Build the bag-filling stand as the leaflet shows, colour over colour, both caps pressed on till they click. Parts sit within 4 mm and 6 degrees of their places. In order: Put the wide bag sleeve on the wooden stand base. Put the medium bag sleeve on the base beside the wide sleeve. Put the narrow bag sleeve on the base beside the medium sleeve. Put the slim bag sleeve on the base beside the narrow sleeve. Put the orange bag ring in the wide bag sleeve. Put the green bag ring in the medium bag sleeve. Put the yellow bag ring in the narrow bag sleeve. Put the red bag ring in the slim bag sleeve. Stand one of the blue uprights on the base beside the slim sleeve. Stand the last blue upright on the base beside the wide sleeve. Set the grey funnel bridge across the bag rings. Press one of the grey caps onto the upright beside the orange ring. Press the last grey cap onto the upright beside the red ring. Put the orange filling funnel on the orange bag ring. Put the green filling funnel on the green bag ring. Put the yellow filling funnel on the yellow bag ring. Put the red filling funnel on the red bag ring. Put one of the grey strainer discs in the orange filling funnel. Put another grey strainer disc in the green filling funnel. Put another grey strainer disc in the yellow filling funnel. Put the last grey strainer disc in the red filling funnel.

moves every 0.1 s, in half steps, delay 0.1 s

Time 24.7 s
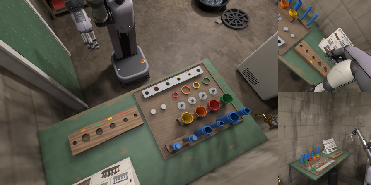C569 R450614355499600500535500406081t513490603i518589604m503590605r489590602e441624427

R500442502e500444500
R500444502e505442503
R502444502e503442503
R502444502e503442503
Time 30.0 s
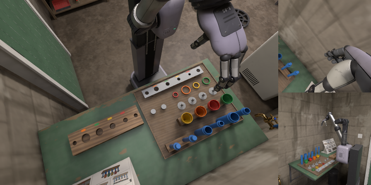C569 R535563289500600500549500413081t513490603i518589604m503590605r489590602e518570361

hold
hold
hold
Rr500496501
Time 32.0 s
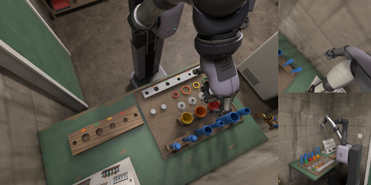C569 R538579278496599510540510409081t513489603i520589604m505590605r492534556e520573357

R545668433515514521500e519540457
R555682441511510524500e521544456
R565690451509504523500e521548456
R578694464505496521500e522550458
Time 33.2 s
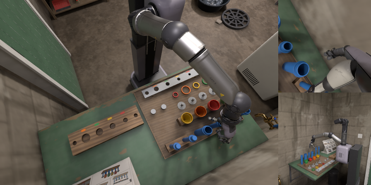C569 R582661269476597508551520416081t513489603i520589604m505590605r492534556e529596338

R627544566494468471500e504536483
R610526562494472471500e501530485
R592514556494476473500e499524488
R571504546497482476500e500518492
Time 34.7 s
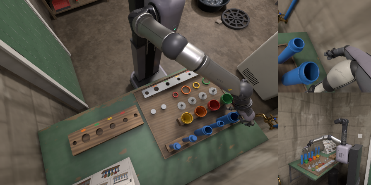C569 R611669284500600500573500431081t513489603i520589604m505590605r492534556e530605333

hold
hold
hold
R502516502t500508501i500489501m500492500
R506534499498500500500t500512501i500486501m500488500
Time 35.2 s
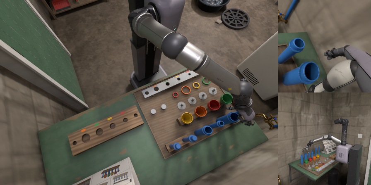C569 R611669284500600500573500431081t513490603i520589604m505589605r492534556e530605334

R506548499t500512501m500488500
R504546501t500505500i500496500m500495500
R502532502t500502500
Rt500508500i500495500m500496500r500500499
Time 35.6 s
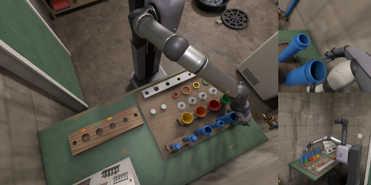C569 R612676284500600500573500431063t513501605i520575605m505578605r492534556e532608333

Rt500503500i500499500m500497500
Rt500508500i500497500m500496500
Rt500498500i500502500m500499500
Rr500500501
Rt500504500i500496500m500495500
Rt500504500i500496500
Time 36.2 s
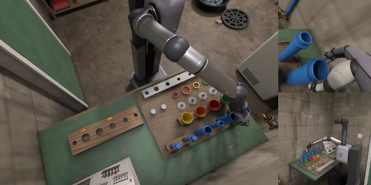C569 R612678283500600500573500431056t513506605i520574605m505574605r492534555e532609333

Ri500496500m500495500
Rt500504500i500495500m500495500
Rt500504500m500495500
Rt500504500i500495500m500495500
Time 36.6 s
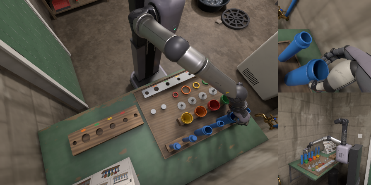C569 R612678283500600500573500431046t513510605i520569606m505568605r492534556e532609333

Rt500499500i500495500m500499500
Ri500495500
Rt500505499i500498499m500497499r500500499
Rt501515498i500496499m500493498r500500498
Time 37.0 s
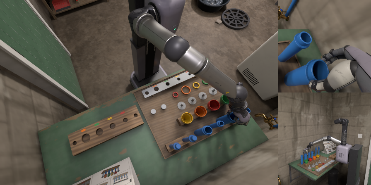C569 R612677283500600500573500431042t513510605i520564606m505565605r492534556e532609333

Rt502523495i499492498m500490497r500500497
Rt502523496i499491499m500489497
R499486504t501522495i499489498m500487496r500500498
R499468504r500500498
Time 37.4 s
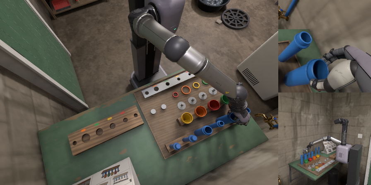C569 R612678283500600500573500431040t513513604i520564605m505566605r492534553e532609333

R498444502r500500498
R498426502r500500498
R497406503500502500500
R493384504r500500498
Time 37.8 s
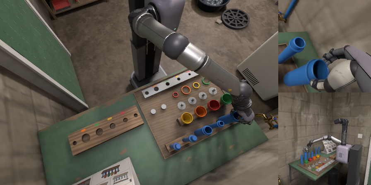C569 R612669283500600499572500431039t512513604i520564605m505565605r492534551e531605334

R486366501500504500500e476454511
R482358502
R471364500500506500500t503522496m499490498r500501498
R459380499500508500500
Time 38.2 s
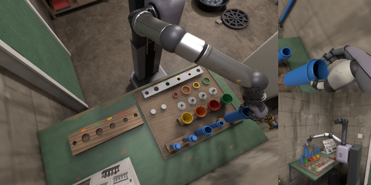C569 R609648283500600499571500430038t512513604i520564605m505563605r492534549e528598336

R432410496500514500500
R400446493500520502500
R375474488500526502500t502522495r500501499e397446508
R360490488500530500500
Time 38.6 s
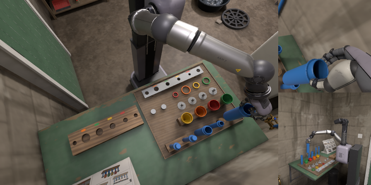C569 R598635282500600499565500424038t513513605i520564605m504563605r492535548e520589338

R356496488500530500500
R356498488502530500500
R356502488502530502500
R356506488500530502500e401482526
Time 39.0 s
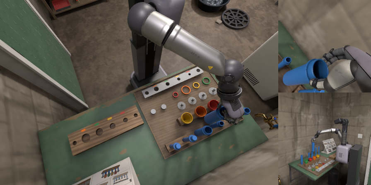C569 R571634279500600500549500413038t513513605i520564605m504563605r492536547e498580342

R356512488500530502500
R358518488500530500500
R358522488500530500500
R361524489500530502500e418506528
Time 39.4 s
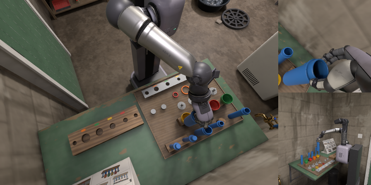C569 R550636276500600500536500407038t513513605i520564605m504563605r492536547e486579345

R361524489500530502500
R360526488500530502500t500522495m501490497r500501500
R368524488500528502500
R385522490500524502500e439518521
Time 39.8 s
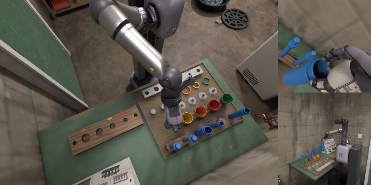C569 R527641274500600500519500402038t513513605i520564605m505563605r492536547e472580350

R402518493500522502500e424550506
R406518492500520502500e390614485
R391520489500522500500e373672479
R372520485500526500500e384698484
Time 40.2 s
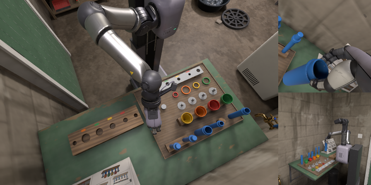C569 R510644273499600500507500400038t512513605i520564605m506563605r492537547e459587351

R359522484498530500500e413696496
R358524486500532502500e442674507
R358526488500532502500
R356528488500532502500t503522495i498488498
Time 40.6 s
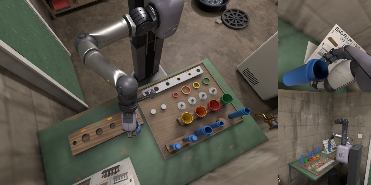C569 R488648269500600500492500400038t512513605i520564605m506563605r492537547e443619349

R356526486500532502500e481582527
R356526486500532502500e485552526
R356526486500532502500e485526526
R358524486500530502500
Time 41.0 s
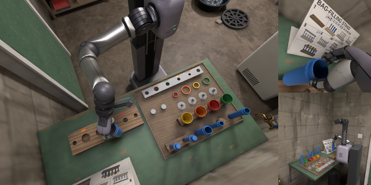C569 R464653267500600500474500404038t514513605i520564605m506563605r492537547e440635353

R358522486500530502500
R358522486500530502500
R360524486498530502500
R370526485498528502500
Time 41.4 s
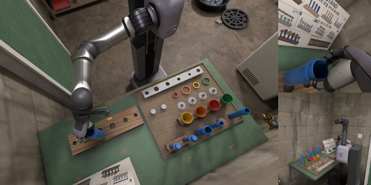C569 R440657265500600501457501410038t514513605i520564605m506563605r492537547e438637356

R391528489498522502500
R418530491498518502500
R448536495
R471534496
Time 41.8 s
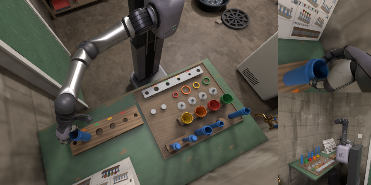C569 R422663263500600501446500416038t514513605i520564605m506563605r492537547e438637356

R487524499500504500500
R496510501500502500500
hold
hold
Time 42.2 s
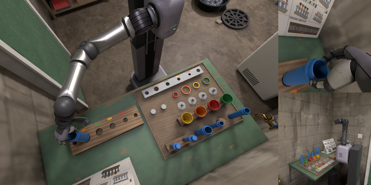C569 R419667262500600500444500417038t514513605i520564605m506563605r492537547e438637356

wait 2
R504498499t500522495
R506498499
hold
R504496501
hold
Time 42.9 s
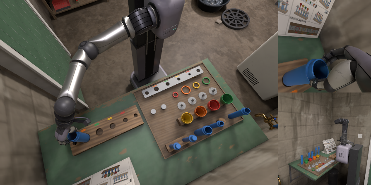C569 R420667262500600500444500417038t513513605i520564605m506563605r492537547e438637356

hold
R502498502
R500504502
R500508502498500502500
R498510502
R500510502
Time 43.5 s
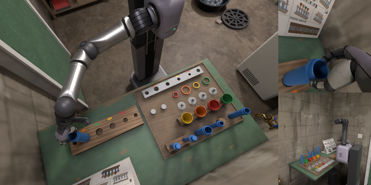C569 R420667262499600500444500417038t513513605i520564605m506563605r492537547e438637356

R500512502500500502500
R502512502
R502512502
R502512502
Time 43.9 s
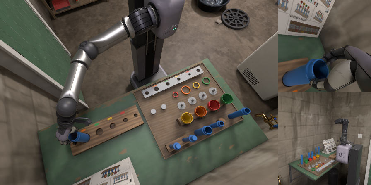C569 R419670262498600500444499417038t513513605i520564605m506563605r492537547e438638356

R502512502t502522495
R500512502
R502510502
R502510502
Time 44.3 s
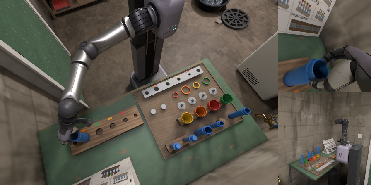C569 R419672262498600500444499417038t513513605i520564605m506563605r492537547e438638357

R502512502
R502512502
R500512502
R500510502
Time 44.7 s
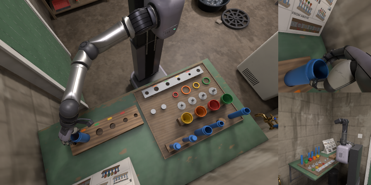C569 R419674262498600500445499417038t513513605i520564605m506563605r492537547e438639357

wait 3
R502500502t502519496i499490498m500492498
R502498502t501508499i499496499m500497499
Rt500499500i500501500m500501500
Rt500498500i500502500m500502500
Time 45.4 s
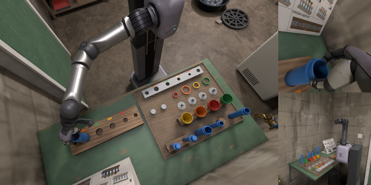C569 R419675262498600500444499417042t513511605i520566605m506565605r492537547e438639357

Rt500497500i500503500m500503500
Rt500496500i500504500m500504500
Rt500493500i500507500m500508500r500499503
Rt500495500i500505500r500498505
Rr500498505
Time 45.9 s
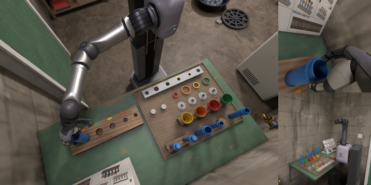C569 R419675262498600500444499417054t513506605i520572605m506572605r492535549e438639357

R502484502r500498505
R504462501r500499504
R521444502500496500500
R548438504500490500500t500501500r500500502
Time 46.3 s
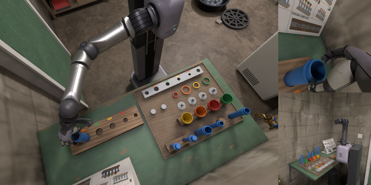C569 R419672262498600500444499417056t513505605i520573605m506573605r492534554e438639357

R583446504500482500500
R614462506500476500500
R635474507500472500500
R645482507500470500500
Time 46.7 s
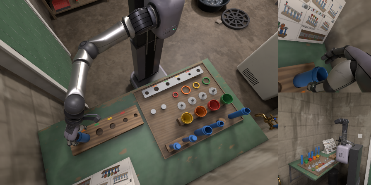C569 R436664263498600500455499411055t513506605i520573605m506573605r492534556e438638357

R647484509502470500500
R649486508502468500500
R649486508502468500500
R649486508500468498500
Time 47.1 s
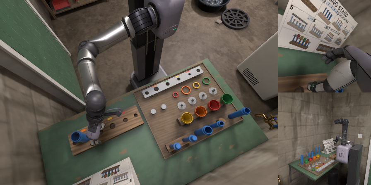C569 R457662263498600500469499405055t513506605i520573605m506573605r492534556e438636355

R647486509500470498500
R647486509502470498500
R647486507502468500500
R649488506502468500500
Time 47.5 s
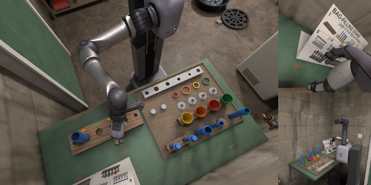C569 R481660264498600500486499401055t513506605i520573605m506573605r492534556e441629350

R649486506500468498500
R649486508500470498500
R647486509500470498500
R647486509502470500500
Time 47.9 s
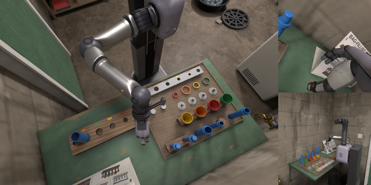C569 R505658265498600500504500400055t513506605i520573605m506573605r492534556e449618343

R647488509502468498500
R647492509500468498500
R649496508500468498500
R649496508500468498500
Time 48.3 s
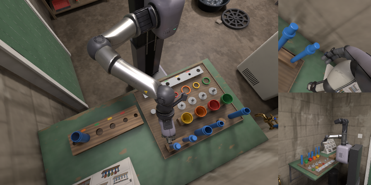C569 R529656266499600500521500402055t513506605i520573605m506573605r492534556e462608335

R649498508500468500500
R649498508500470498500
R645508507500470498500e606500469
R641524508500470498500e604514471
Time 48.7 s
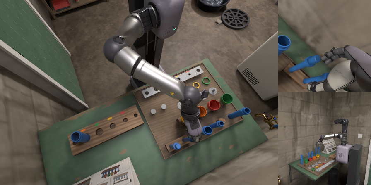C569 R553656267499600500538501408055t513506605i520573605m506573605r492534556e479603329

R624540508500474498500e595524475
R600550507500478498500e580528481
R573554507500484498500e558530485
R548552506
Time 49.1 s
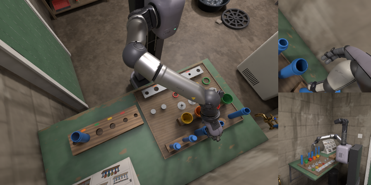C569 R573663268499600500551501414055t513506605i520573605m506573605r492534556e495606325

R528540504
R513524503498498500500
hold
hold
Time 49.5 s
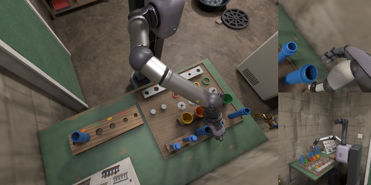C569 R578669268500600500554500416055t513506605i520573605m506573605r492534556e500609324

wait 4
R499498504
hold
hold
hold
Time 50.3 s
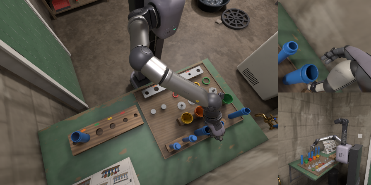C569 R577669268499600500554500416055t513506605i520573605m506573605r492534556e500609324

R502516502t500502500i500498500m500497500
R502532502502500498500t500505500i500497500
R502544502t500502500i500498500
R502542502t500507500i500496500m500497500r500500499
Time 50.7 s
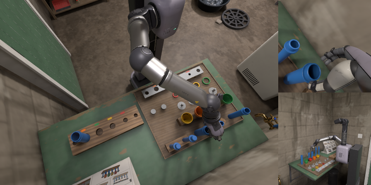C569 R577673268500600500554500416050t513508605i520571605m506571605r492534556e501610324

R501530504t499499500i500500501m500500501r500501500
Ri500501500r500501500
R501504504i500501500m500501500r500500501
hold
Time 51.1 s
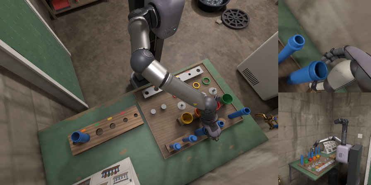C569 R577677268500600501554500416050t512508605i520571605m506571606r492534555e501612323

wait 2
Rt500505500i500495500m500495500
hold
Ri500495500m500495500
Rt500504500i500495500m500495500
